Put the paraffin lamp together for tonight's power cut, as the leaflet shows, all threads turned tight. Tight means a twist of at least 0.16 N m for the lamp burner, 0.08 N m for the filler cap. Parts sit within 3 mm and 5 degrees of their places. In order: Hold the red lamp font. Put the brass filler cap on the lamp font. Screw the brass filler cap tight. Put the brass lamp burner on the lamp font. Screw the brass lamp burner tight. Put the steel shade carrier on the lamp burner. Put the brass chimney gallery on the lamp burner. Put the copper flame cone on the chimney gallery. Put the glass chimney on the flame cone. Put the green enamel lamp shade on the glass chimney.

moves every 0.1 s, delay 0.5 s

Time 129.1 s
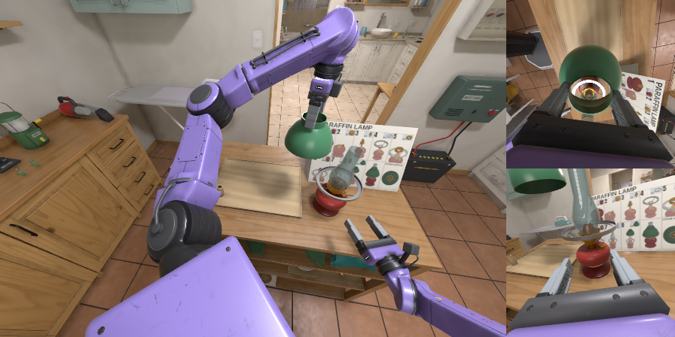C545 R588636324483508598599500517070e599564221 L550568373500600499550501586077e477544351 E557546

L540508488
L529506491
L516504495
hold
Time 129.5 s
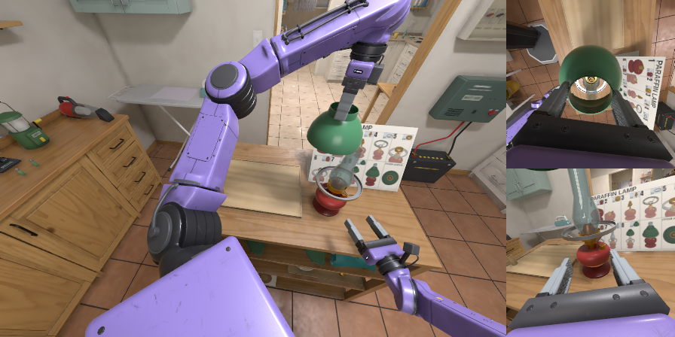C545 R588636325483508598599500517070e598563221 L568560365499600500550501586077e495537342 E557546

L502501500
L500500500
hold
hold
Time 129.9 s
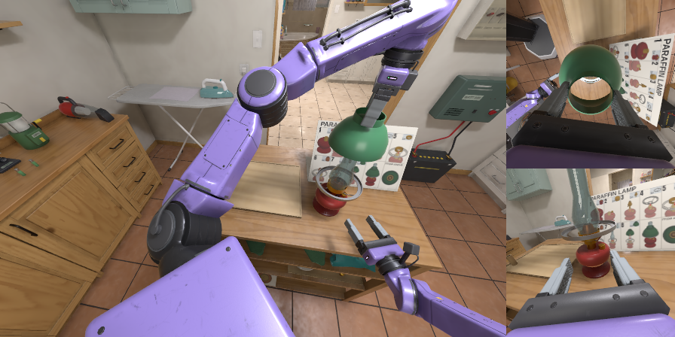C545 R588636324483508598599500517070e598563221 L581562361500600500550500586077e507538336 E557546

L500508499500499501500
L499519499
L499535499500500502500e490515516
L499546500e487520521
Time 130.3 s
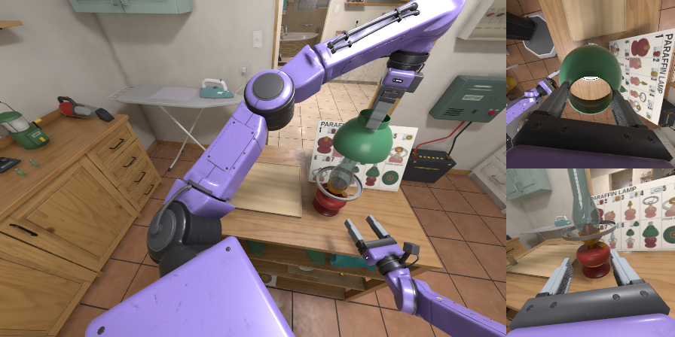C545 R588636324483508598599500517070e599563221 L582563360500600500550500586077e508538336 E557546

L500554500e487523521
L500557500500500500500e487523520
L500558499e488525518
L499557498e490525516
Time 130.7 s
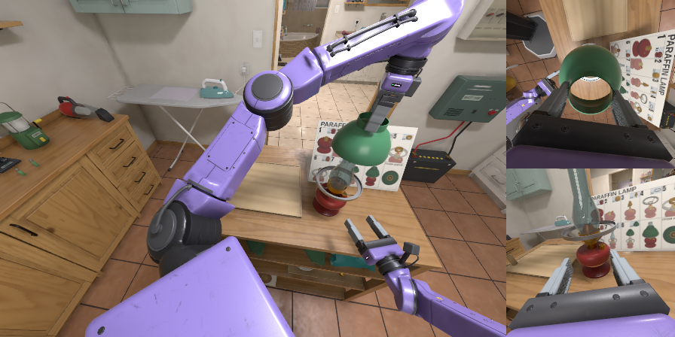C545 R588636325483508598599500517070e598563221 L582568360499600500550500587077e506540338 E557546

L499552499e492523513
L499546499e495520510
L500534500
L500524499
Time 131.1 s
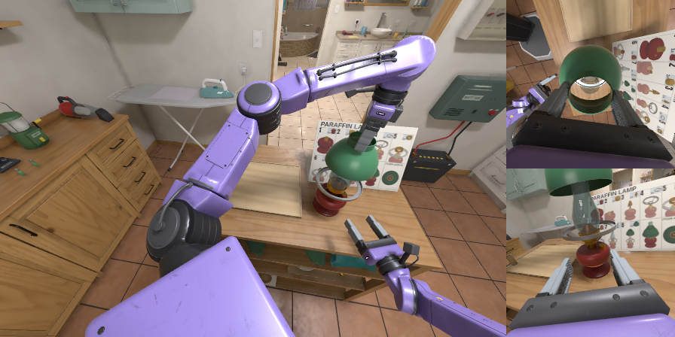C545 R588636324483508598599500517070e598563221 L582587360498600500550501587077e502548345 E557546

L500516499
L499513499
L499509500
hold
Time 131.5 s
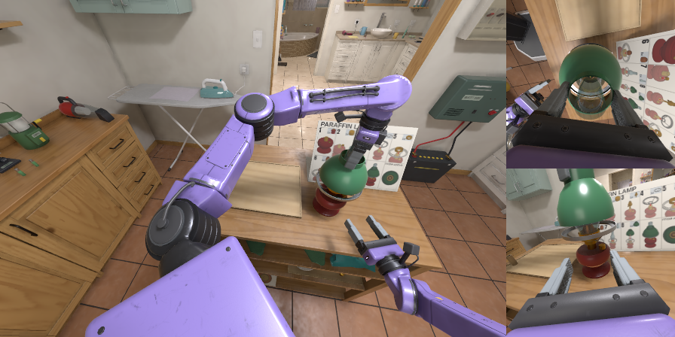C545 R588636324483508598599500517070e599563221 L582603360498600500550501587077e500555349 E557546

hold
hold
hold
L500502500500500500514
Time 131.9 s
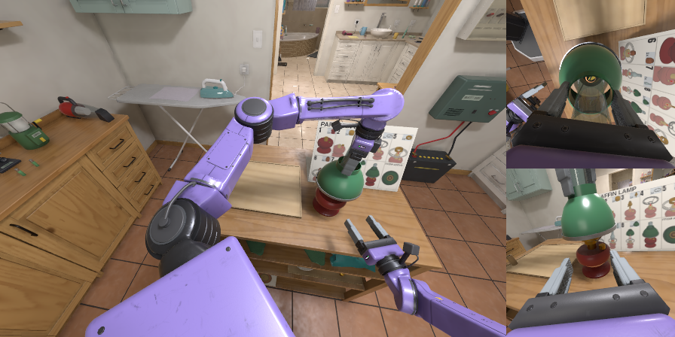C545 R588636324483508598599500517070e598563221 L582608360498600500550500587077e500557349 E557546

hold
hold
hold
L500495499
L500487499
